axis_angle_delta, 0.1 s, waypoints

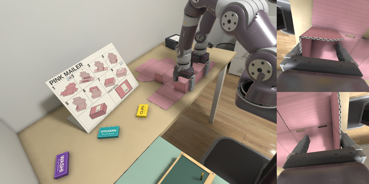R 417 -85 32, 0 0 -100, -100 -1 0, 94. L 416 66 16, -3 0 -100, 100 2 -3, 92. Base. Camera 12 692 605, 62 -46 -64, -68 -72 -15

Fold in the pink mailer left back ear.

right position: 1.0 -6.2 2.2; rotation: -0.06 0.99 -0.15 3.7; gripper: 9.4
left position: 0.1 0.1 -1.2; rotation: 0.06 1.00 0.05 2.2; gripper: 9.4
base: 0.0 0.0 0.0
